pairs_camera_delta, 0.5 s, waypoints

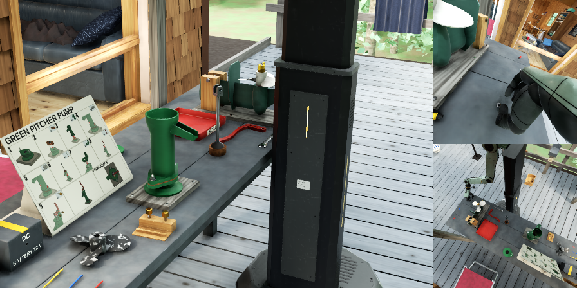R 325 -197 2955, -15 97 19, -82 -23 53, 12, tips 22 35 129, 23 78 130, 8 52 89, -14 48 80. Base. Camera 1761, 1 -92 -38

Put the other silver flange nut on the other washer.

position x=-8 y=+36 z=+10 rotation rx=+0.1 ry=-10.1 rz=-4.7 grip=+1 thumb thumb_x=+0 thumb_y=+1 thumb_z=+0 index index_x=+0 index_y=+0 index_z=+0 middle middle_x=+0 middle_y=+0 middle_z=+0 ring ring_x=+0 ring_y=+0 ring_z=+0 | base forward=+0 left=+0 turn_left=+0.0
